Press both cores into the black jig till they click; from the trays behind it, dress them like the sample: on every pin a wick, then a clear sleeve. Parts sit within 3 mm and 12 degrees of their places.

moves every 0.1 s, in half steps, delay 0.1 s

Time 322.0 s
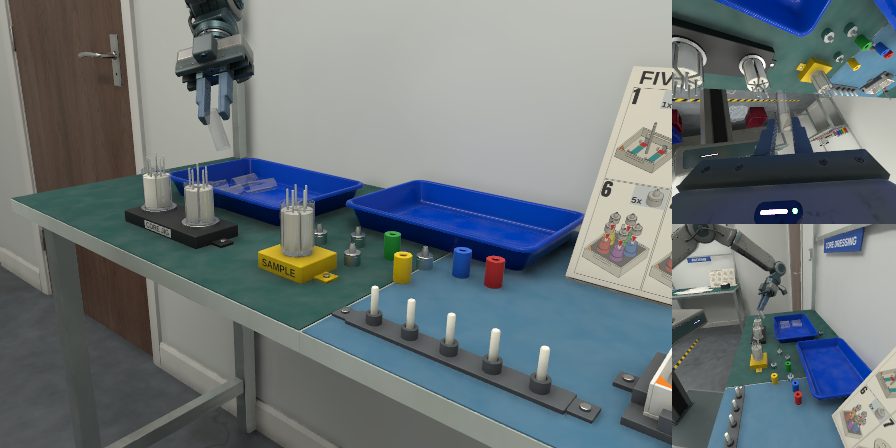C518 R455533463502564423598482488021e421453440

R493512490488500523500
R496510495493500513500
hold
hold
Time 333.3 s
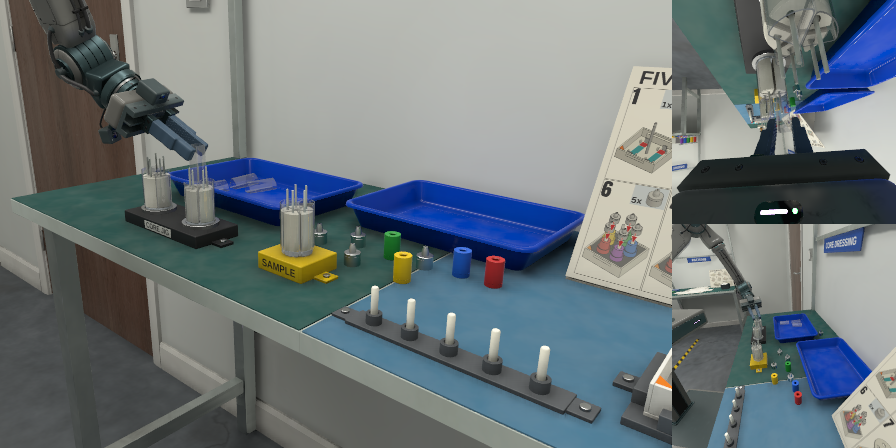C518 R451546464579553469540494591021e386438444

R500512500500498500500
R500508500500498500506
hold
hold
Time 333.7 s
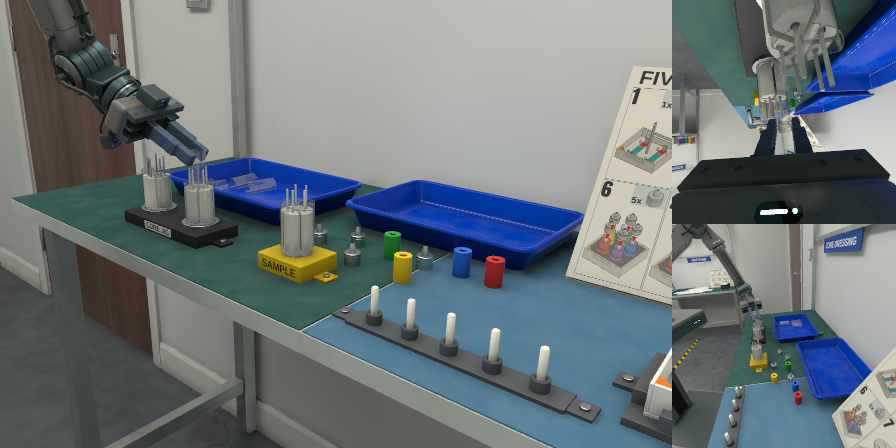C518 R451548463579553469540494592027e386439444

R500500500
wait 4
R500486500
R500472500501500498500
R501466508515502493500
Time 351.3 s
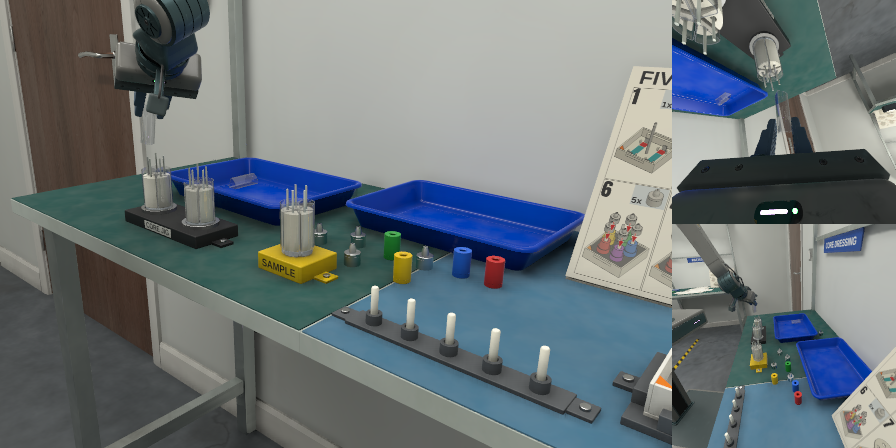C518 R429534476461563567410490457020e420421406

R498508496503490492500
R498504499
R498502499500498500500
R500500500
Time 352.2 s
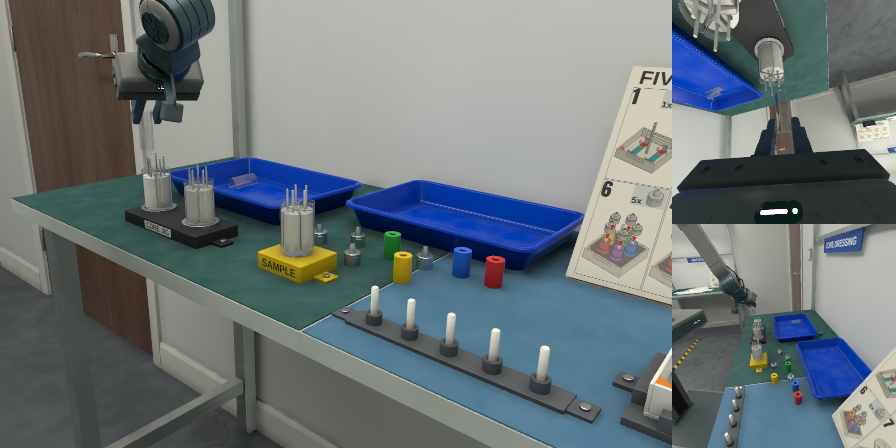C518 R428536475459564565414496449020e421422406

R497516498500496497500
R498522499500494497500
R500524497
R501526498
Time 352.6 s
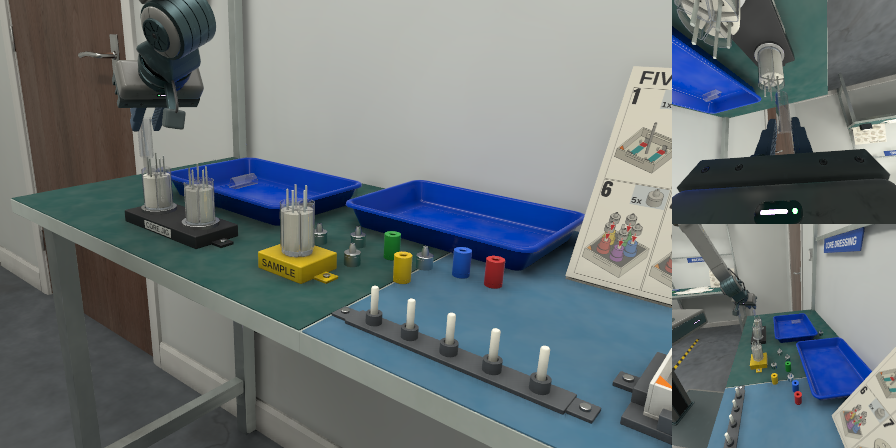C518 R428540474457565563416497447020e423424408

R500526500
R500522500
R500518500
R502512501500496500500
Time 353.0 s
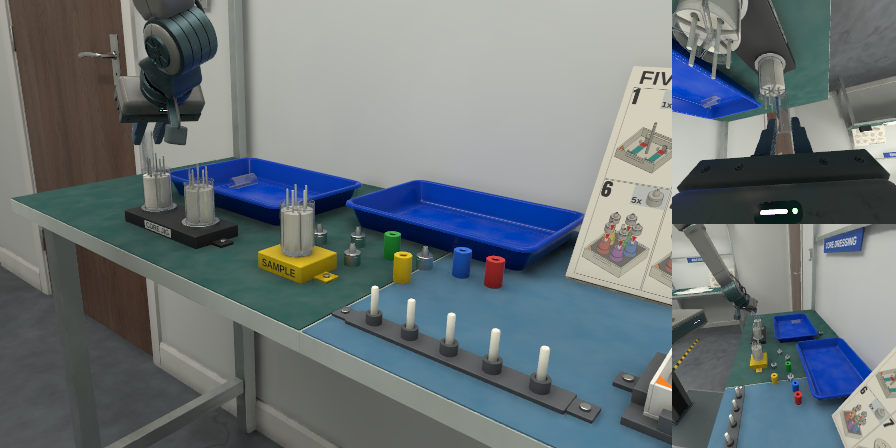C518 R428545474457565563416497446020e426427410

R502510504500494500500
R502506504
R500506503500498500500
R502508501
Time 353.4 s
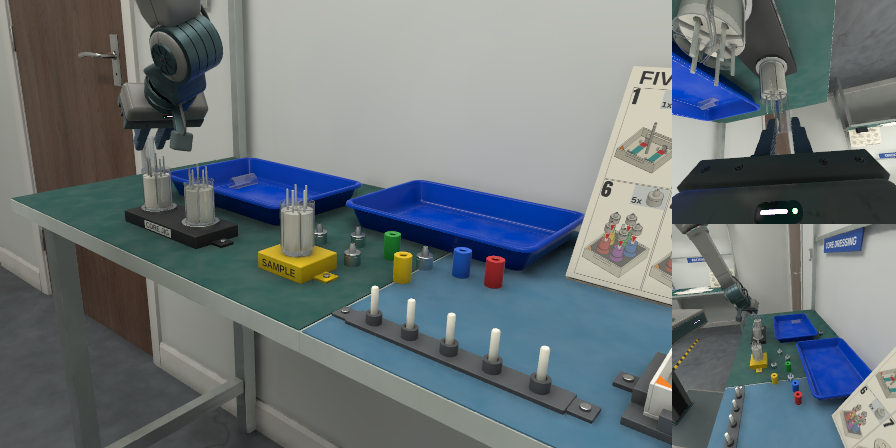C518 R428546475456565562417497444020e427429411

R500512500
R500510500500504500500
R498506499500506500500
R501504498500508500500
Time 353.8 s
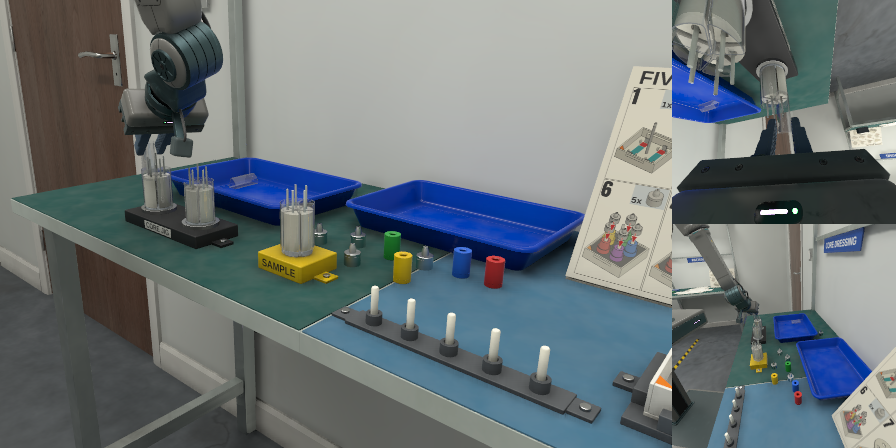C518 R428548475457564563416497446020e428430412

R501504498500508500506
R500504500
hold
hold
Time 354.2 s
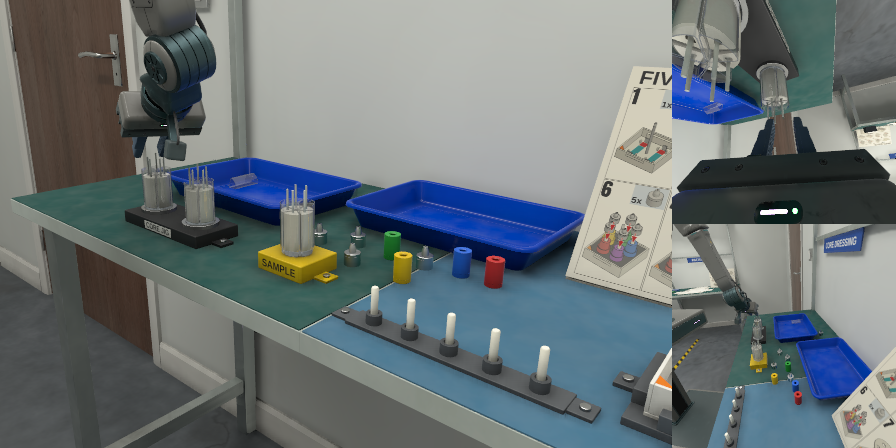C518 R428549475459564565414497449026e428430411

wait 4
R500486500
R500474500500498497500
R500468503504492488500
R503470510506482475500
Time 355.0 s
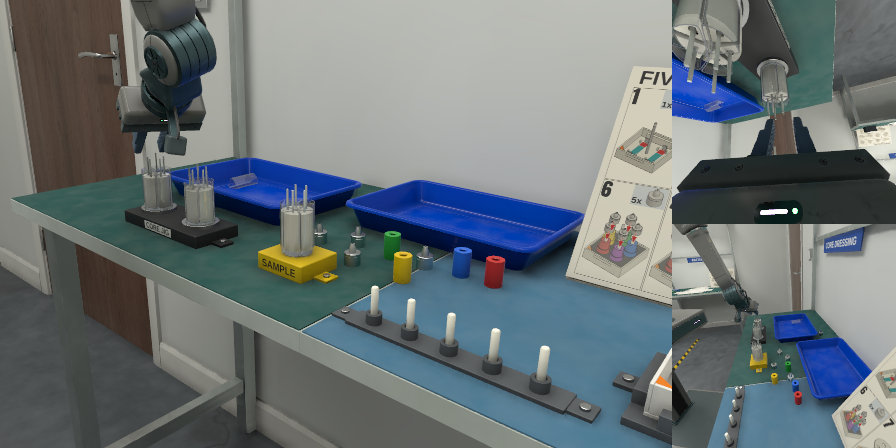C518 R428545475459565564415498448026e425427410

R509476521510466455500
R514484532512450439507
R518492543513440431500
R522494551511438427500
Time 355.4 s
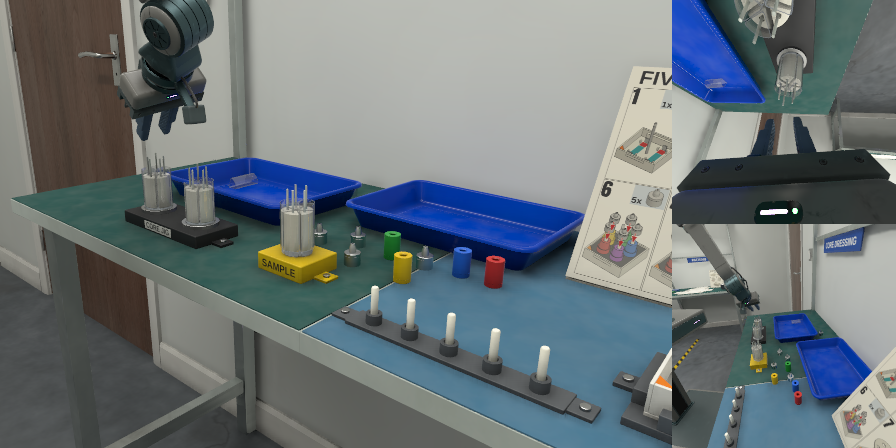C518 R430541480466574559437528428033e419423411

R526498556508436427500
R527500559506434427500
R529506566502432430500
R533510571500434428500
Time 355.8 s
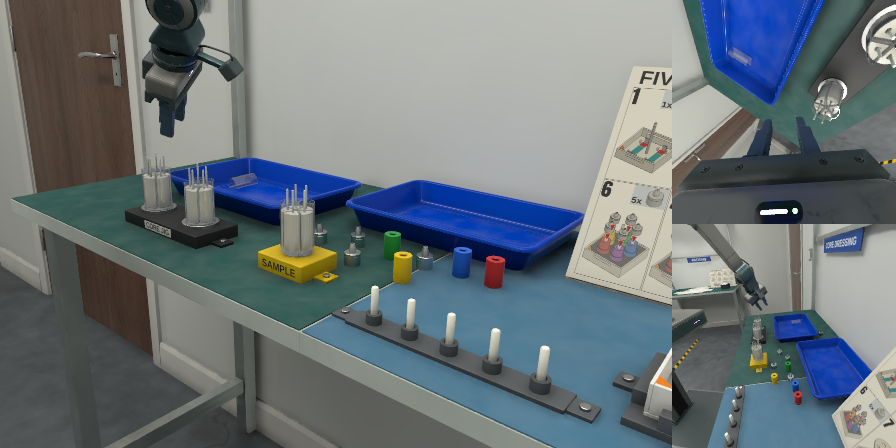C518 R436541492482585550497550413033e413424418

R537516579500436428500
R539522585500440426500
R544534596499448423500
R547546603502458422500
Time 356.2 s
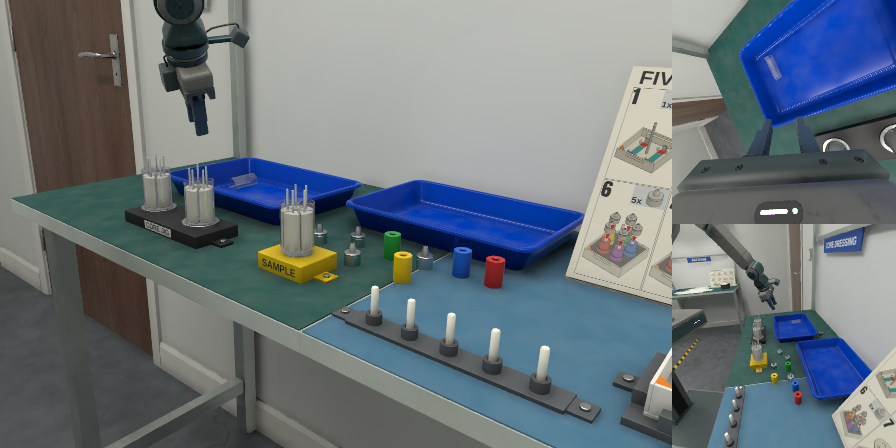C518 R444544509507589545558533426033e406431432

R544560596506474433500
R539568580511488444500
R527572554511498461500
R515570533510502475500
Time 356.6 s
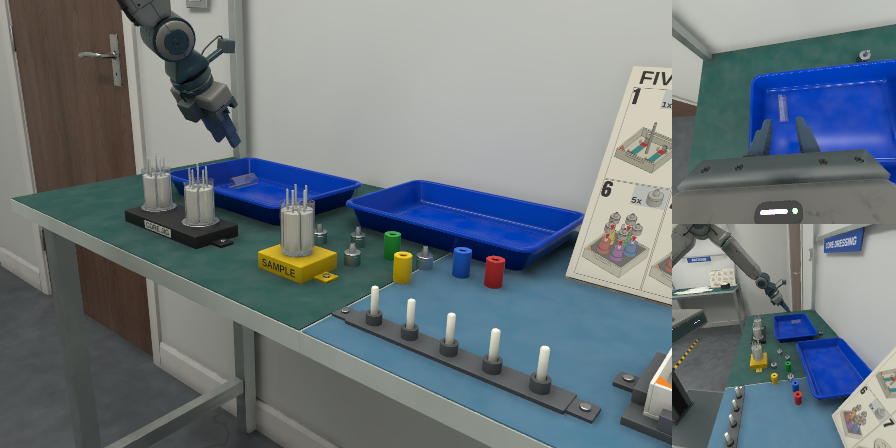C518 R453556527536577552579504439033e400448447

R511556513508504489500
R506538502
R502518497501502498500
hold
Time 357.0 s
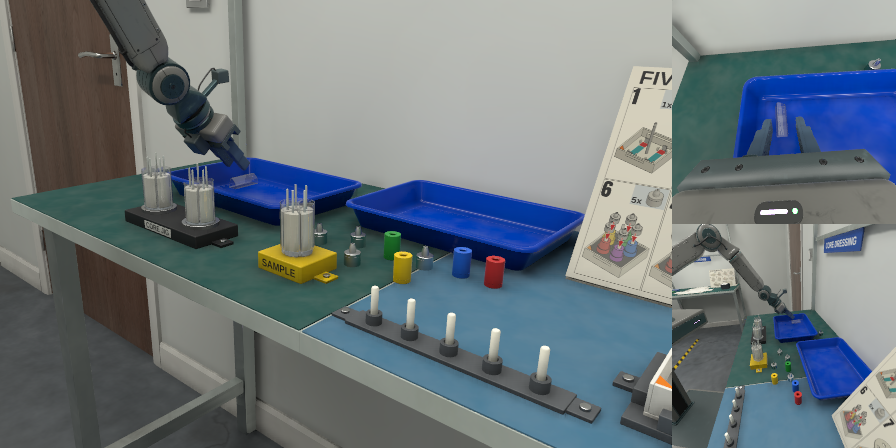C518 R454566530543572554579500438033e402455451

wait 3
R500500500
hold
hold
R499492502
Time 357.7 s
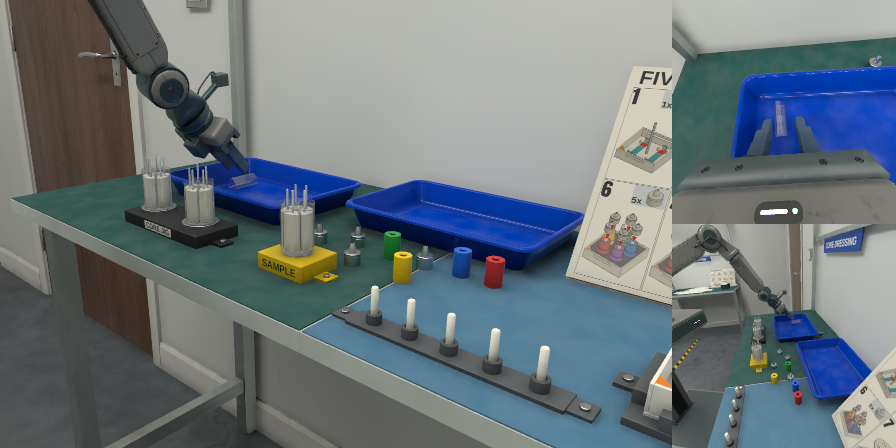C518 R454566530543572554578500438033e402455451

R496486505500498500500
R495494506
R496508505
R498512503
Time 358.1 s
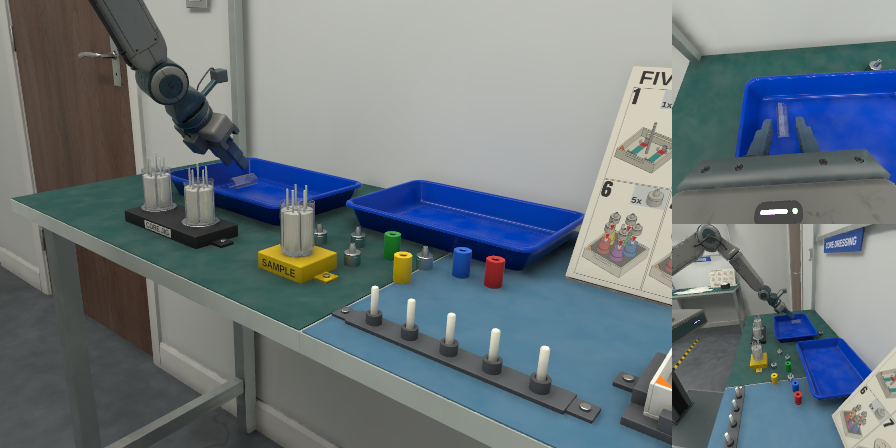C518 R453566531543572554579500439033e401455451

hold
R500500500
hold
hold
R500510500500498500500
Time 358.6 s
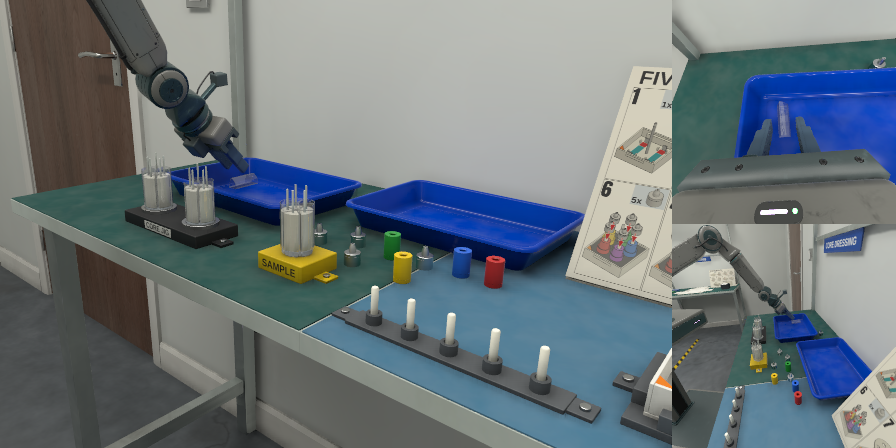C518 R453566532543572555579500439033e401456451

R499522502
R500532500
R499534502500500500493
R500530500
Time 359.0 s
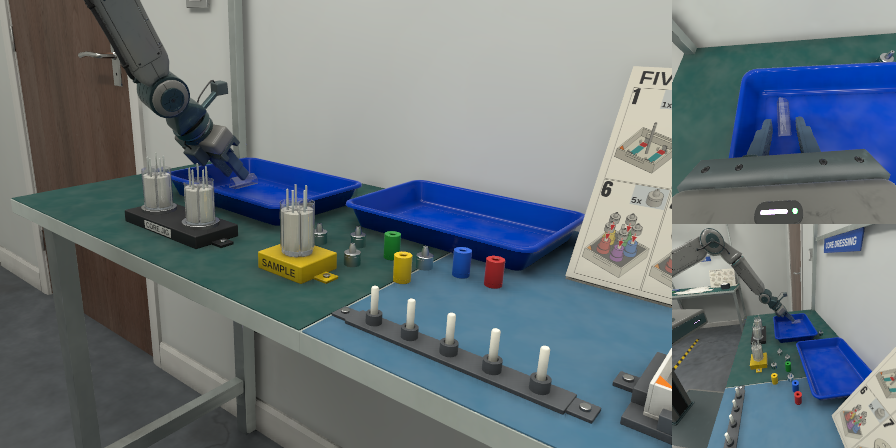C518 R453572532542572555579500439028e404460452

R500522500
R500512500
R500506500
R500504500
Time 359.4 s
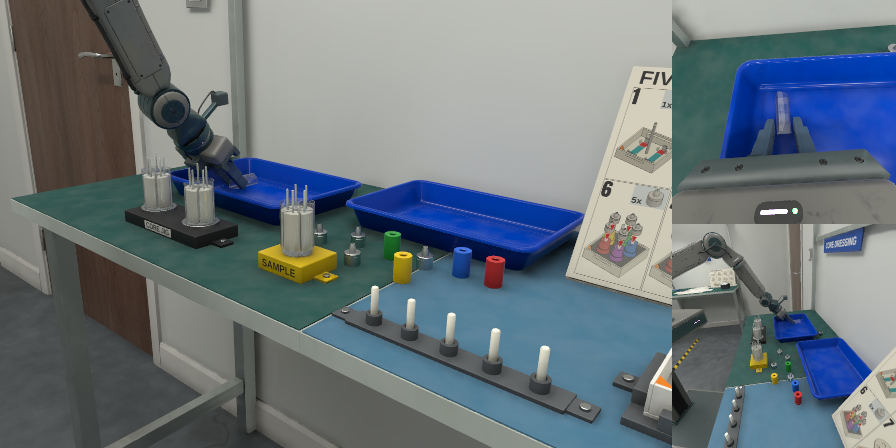C518 R453575532543572555579499439026e405462453

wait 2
R500502500502500501497
R500500500
hold
R500500500500500500497
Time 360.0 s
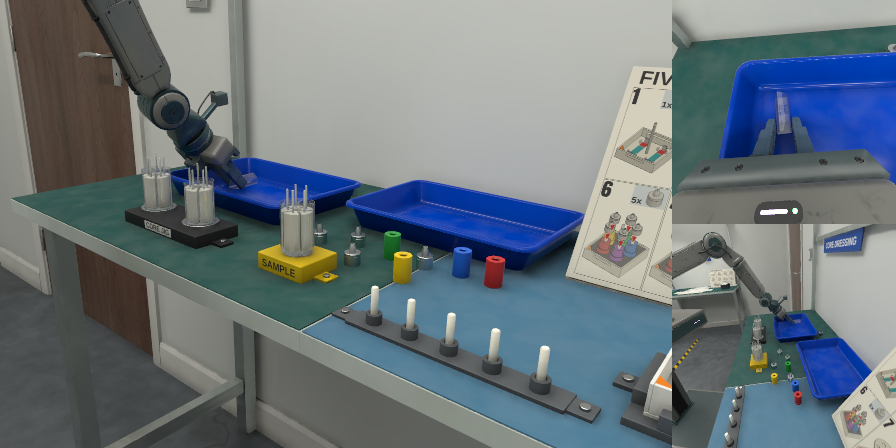C518 R453575532542572555579500439023e405462453

hold
R500500500500500500497
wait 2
R500494500
R498484499500502503500
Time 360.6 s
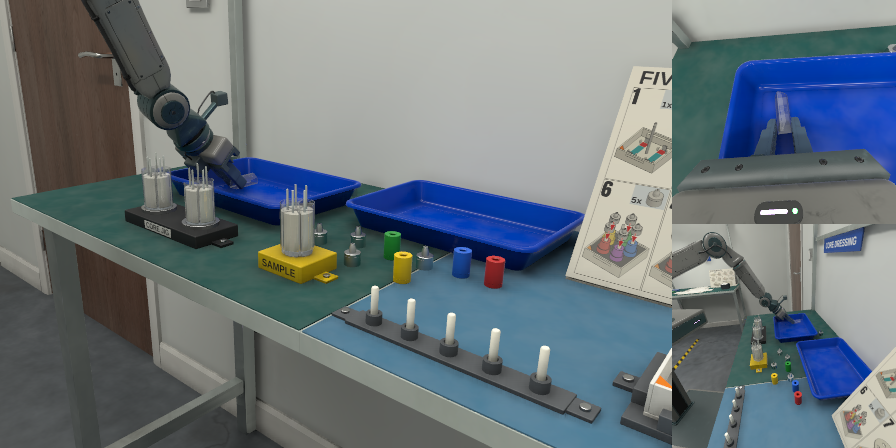C518 R453575532542572555579500439020e405462453

R500468497503506510500
R497454493507514517500
R497440488515526531500
R493434483522538545500
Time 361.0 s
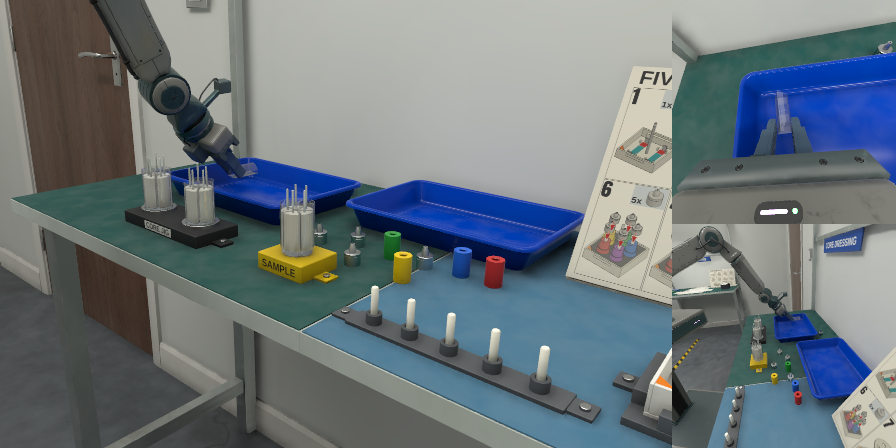C518 R452566531539574555572513432020e407454448

R496432472524552559500
R493434465525558568500
R489438460524564572500
R493446455523566574500
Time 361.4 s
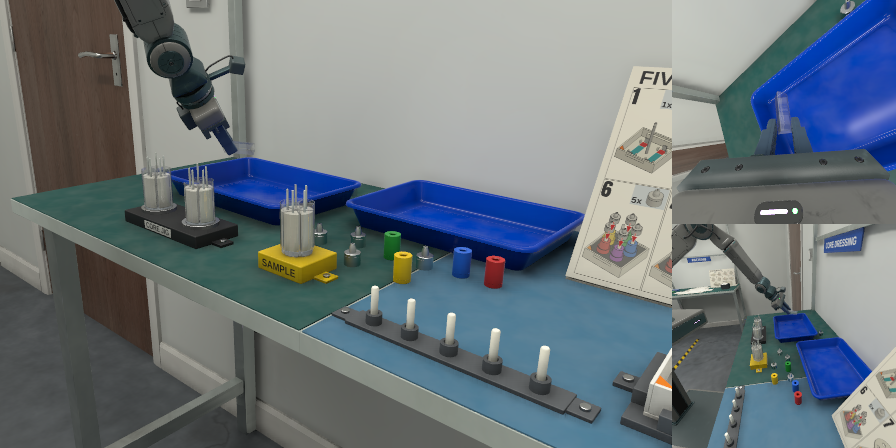C518 R451553524527578556526550418020e415441436

R495452452520568574500
R496456448517570572500
R497458443513570571500
R496462440511572570500e466456473
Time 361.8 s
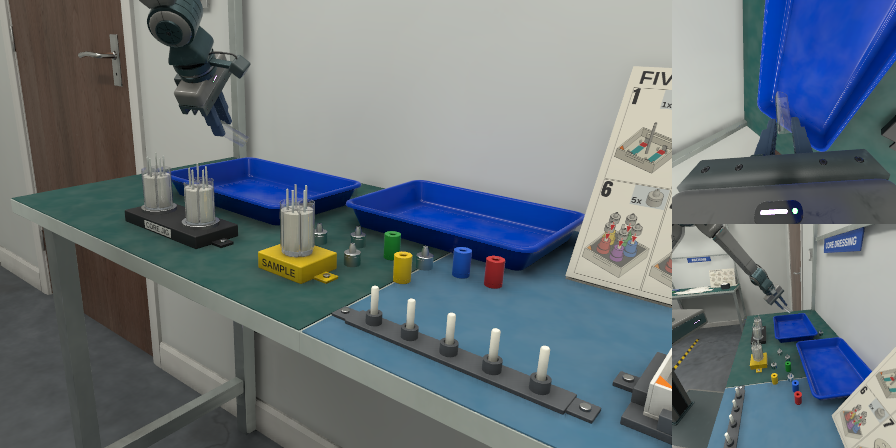C518 R450543513514581557457557430020e415431426

R500464436509574566500e472458467
R503468428509578563500
R501470424508578560500
R500476418509578556500
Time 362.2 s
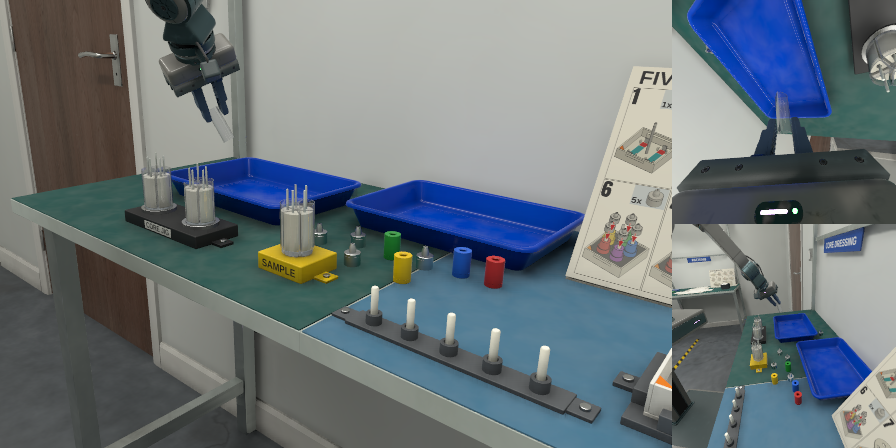C518 R449536499509581558408529473020e410423417

R501480417509576546500
R500484418509570536500
R497488426510562527500
R497494429510554517500
